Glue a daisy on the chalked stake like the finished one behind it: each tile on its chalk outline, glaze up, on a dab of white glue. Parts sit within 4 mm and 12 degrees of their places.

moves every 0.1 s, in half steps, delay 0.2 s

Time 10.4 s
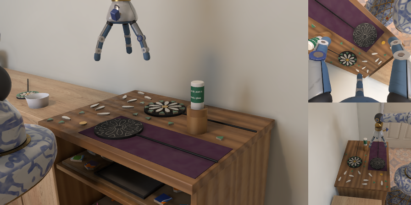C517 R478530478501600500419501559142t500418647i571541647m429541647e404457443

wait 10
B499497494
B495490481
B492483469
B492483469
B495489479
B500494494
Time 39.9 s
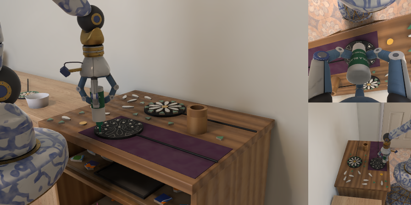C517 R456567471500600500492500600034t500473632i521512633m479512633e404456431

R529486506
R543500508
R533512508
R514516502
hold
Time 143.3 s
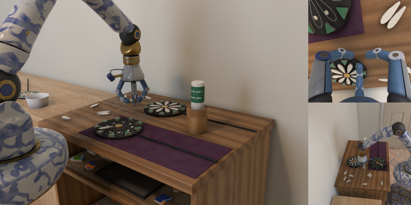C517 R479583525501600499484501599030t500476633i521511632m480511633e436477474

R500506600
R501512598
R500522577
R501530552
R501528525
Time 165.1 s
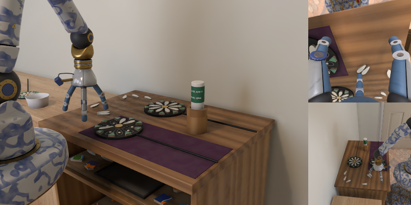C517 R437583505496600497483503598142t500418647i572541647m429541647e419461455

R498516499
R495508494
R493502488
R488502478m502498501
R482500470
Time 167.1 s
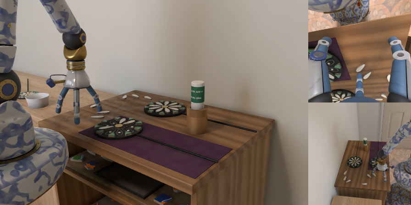C517 R434582498496600497484503599139t500422647i567539647m432539647e415459449

R508500507501510498500t500508499i491495499m509495499
R508498507501512498500t500506500i491495500m510495500
R508500507501512498500t500505500i490494500m511494500
R510500507501510498500t500506500i489494500m511494500
R510500507500510500500t500507500i490494500m510494500
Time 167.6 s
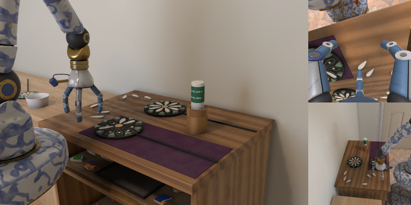C517 R437582500497600497494502600106t500436647i552530647m448530647e416460451

R510500507500512500500t500508500i490494500m510494500
R510502507501512498500t500508500i490494496m510494496
R508500507501510498500t500509500i490494493m510494492
R508500507500510500500t500509500i489494489m511494488
R510500507500510500500t500509499i489494490m510494490
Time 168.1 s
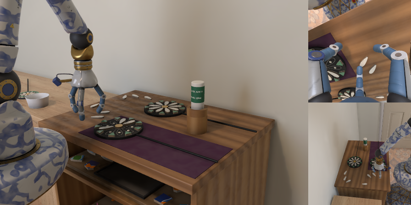C517 R439582502497600498504502600073t500448647i536520643m465520643e418460453

R510502507501510498500t500511493i490495493m510494494
R508502507501512498500t500512489i492495497m508495498
R508502507501512498500t500512488m503498499
R508502507500510500500t500511492m503499499
R510500507500510500500t500508497
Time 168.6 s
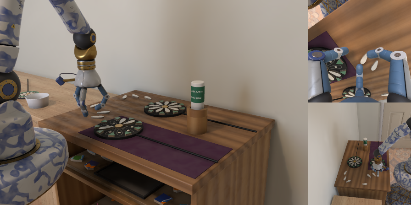C517 R442583504498600498515502599039t500466636i522512633m478512633e419461455

R510502507501510498500t500506499m501499500
R508502507501510498500t500499502i499500500
R508502507500512500500t500495502i496498498m504497499
R510502507500512500500t500503499i500500499m501500500
R510504507501510498500t500505498i501500500m499501500
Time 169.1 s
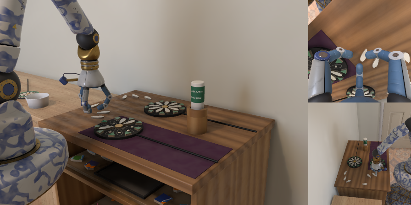C517 R445583506498600498525502597033t500472634i520511632m480511632e420462457

R509504505501510498500
R509504505501512498500
R508504507500512500500
R508506507500510500500
R508506507501510498500
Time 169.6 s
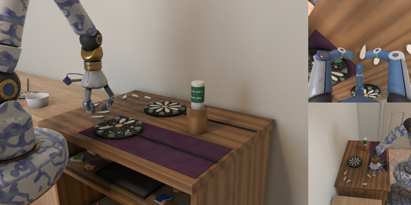C517 R447585508499600499535502593031t500476633i520511632m479512632e421463459

R507506504501512498500
R505508504500512500500
R505508504502510501500
R507508504502510499500
R505510504501510498500
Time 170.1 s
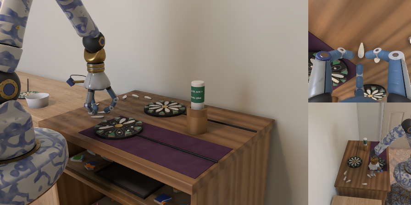C517 R449587510499600500545501589031t500476633i520511632m479512632e422464461

R503510503500508500500
R502510501500504500500
R500510500
hold
R500502500
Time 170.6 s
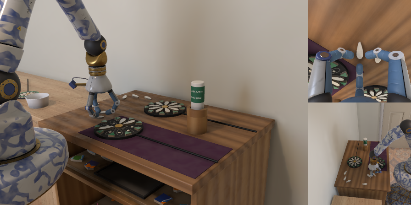C517 R450590510500600500550500587031t500476633i520511632m479512632e423466463

hold
hold
R498506499t500502500i498499500m502499500
R498512499500498500500t500504500i496498500m504498500
R498510499t500504500i496498500m504498500
R500504500500498500500t500504500i496498500m504497500
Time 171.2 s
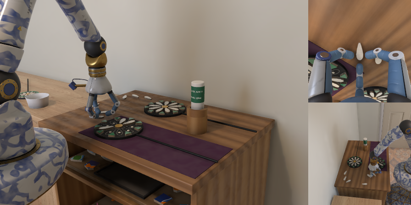C517 R450591510500600500550500587029t500478633i520511632m480512632e424466464

R500500500t500504500i496498500m504497500
Ri496498500m504497500
Rt500504500i496498500m504498500
Rt500500499i498499499m502499499
Rt500502498i496498497m503498497
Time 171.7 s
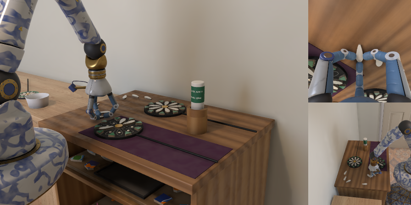C517 R450592510500600500549500587018t500483633i515508633m485508633e424466465

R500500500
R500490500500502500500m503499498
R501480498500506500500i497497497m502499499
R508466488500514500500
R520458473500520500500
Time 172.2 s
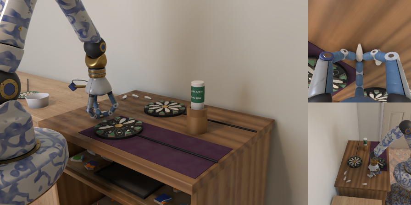C517 R450590510500600500551500586017t500482633i514509633m486508632e423466463

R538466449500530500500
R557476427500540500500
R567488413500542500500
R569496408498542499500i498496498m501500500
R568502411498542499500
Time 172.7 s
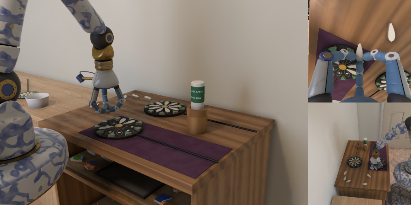C517 R462582494500600501575500567017t500482633i514509632m487507632e422461452

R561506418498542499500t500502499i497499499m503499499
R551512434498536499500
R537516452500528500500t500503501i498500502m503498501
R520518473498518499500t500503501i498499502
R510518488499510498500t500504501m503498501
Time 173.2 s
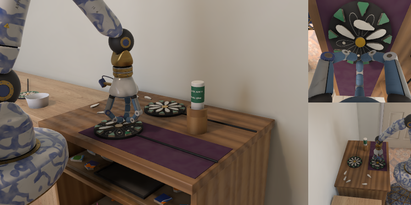C517 R477584474499600501593500536009t500486631i510506631m490506631e428462449

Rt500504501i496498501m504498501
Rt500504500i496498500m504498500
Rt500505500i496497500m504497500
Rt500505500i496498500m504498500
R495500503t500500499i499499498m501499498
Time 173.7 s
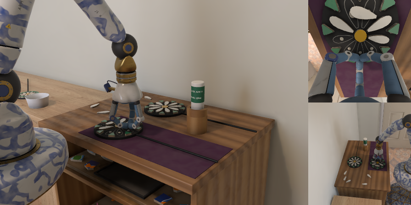C517 R479587472500600500595500532000t500492633i507504633m493504633e429463450

R475502520t500496499i502501498m498501498
R455502539498498499500t500490500i508504499m492504499
R437502550t500488500i511507500m489507500
R432504555498498499500t500490499i510506500m490506500
R443504546t500495499
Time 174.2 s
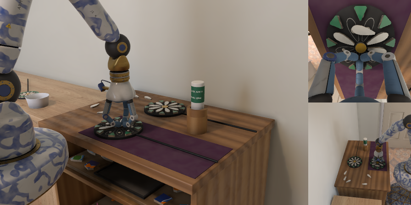C517 R470587480501600499594499533014t500483633i513507633m487507633e425462452

R464502531498500499500
R481500515500500500500
hold
hold
hold
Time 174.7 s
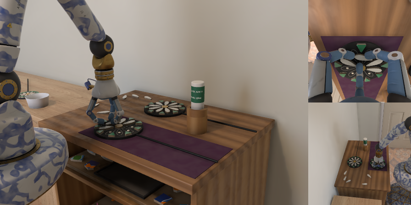C517 R460588487502600498594499533027t500478632i519511633m481511633e421462454

R501506498
R500510500501500498500t500504500i498499500m502499500
R499508502t500506500i496497500m504498500
R498506501
R498504501t500504500i496497500m504497500
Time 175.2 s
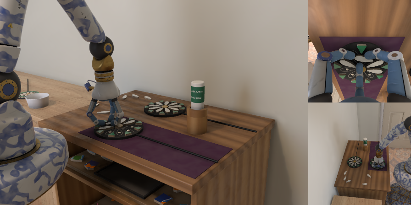C517 R460589487502600499594498534023t500482632i517510633m483510633e422462455

Rt500503500i496498500m500500501
Rt500499500i495498500
R500500500t500500499i498500499m502499499
R500498500t500502498i496498497m505497497
R500494500t500504498i494497495m508496496
R500486500t500503498i495498496m507496496
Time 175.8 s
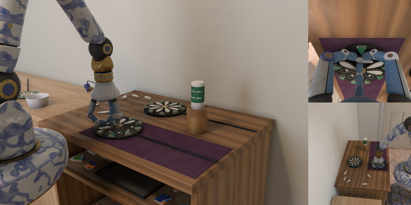C517 R460590488503600499594498534017t500484632i514507633m484509633e422462455

R500484500m506496496
R500490500i495501498
Rt500502499
hold
hold
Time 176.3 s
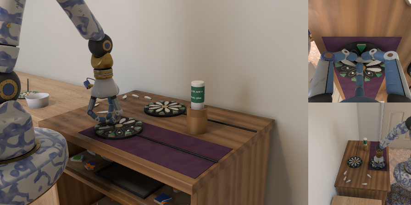C517 R460587488503600499594498534016t500485632i514505632m484510633e421461453

R499498498499502502500
R497498497499508502500m506495496
R496498499500518500500i495502499
R496498499498528499500
R496498499498542501500
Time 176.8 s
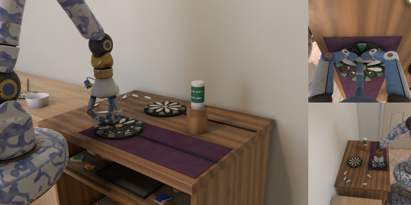C517 R460587487502600498596499529016t500485632i514505632m484510633e420461453

R496498499498554501500
R496500499498556499500t500503498m507495495
R496500499498556499500i494502497m507494494
R496500499498558499500t500504498i493502497m508494494
R498500499496556499500
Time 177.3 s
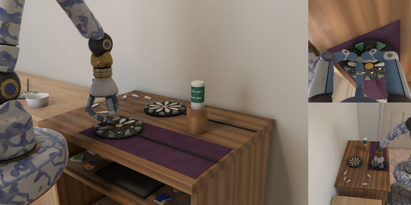C517 R458586487500600496599499484016t500485632i514506632m484509633e419461455

R496502499496548499500
R496502499498538499500
R497502497498526499500
R497502497500514500500t500503498i494502498
R498500499t500502498i495502498m507494495
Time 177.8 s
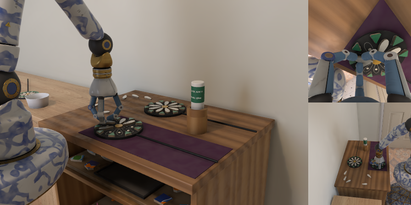C517 R457587487499600494582498443016t500485632i513506632m484510633e418462457

hold
hold
Rt500502499
hold
R500506500
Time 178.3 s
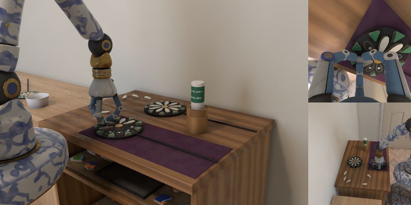C517 R457587486498600494579498439016t500485632i513506632m483509633e418462456

R501512502498500501500
R501512502
R500510500500500500500
hold
R500502500
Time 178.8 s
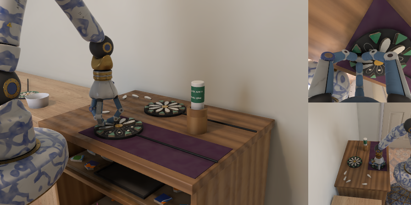C517 R457589487498600493579498439016t500485632i513507632m483509633e419463459

Rt500503498m508495494
Ri494500498m509495494
Ri495500498m507496495
Rt500501500i498500500m503498499
R500500500t500499500i501500500m499500500
R500498500t500498500i501501500m499501500
R500496500t500499500m499500500
R500492500500498500500t500498500i502502500m499501500
R501486502500492500500t500493500i506504500m495503500
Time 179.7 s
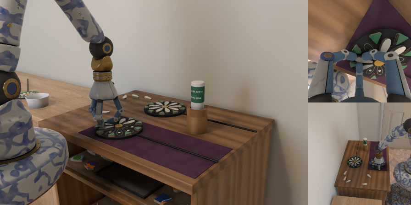C517 R457589487498600494579498439018t500483632i514508632m482509633e419463458

R509476519502482501500m497502500
R517470540502470501500
R529478565501456502500t500499501
R538490584503444503500
R544496598503440503500
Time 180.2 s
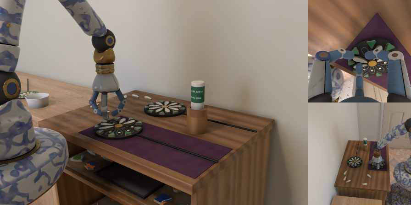C517 R461583495499600494591499460030t500477632i520511632m479511633e420463459

R546498605503440503500
R549502610506440502500
R551502611506440502500
R549500610504438501500
R549502610504440501500
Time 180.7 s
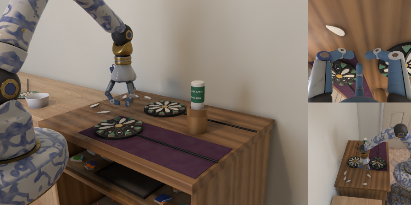C517 R474583525498600496599502517030t500477633i520511632m479511633e431475475

R549502612506440500500
R549504610506440500500
R545506603506440500500
R542514591506442500500
R533524572504448499500
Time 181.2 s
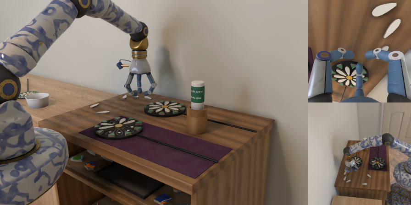C517 R486583554499600497574503568030t500477633i520512633m479511633e444498490

R521532550502458499500
R511528526502472499500
R505522510502486499500
R501510502
hold
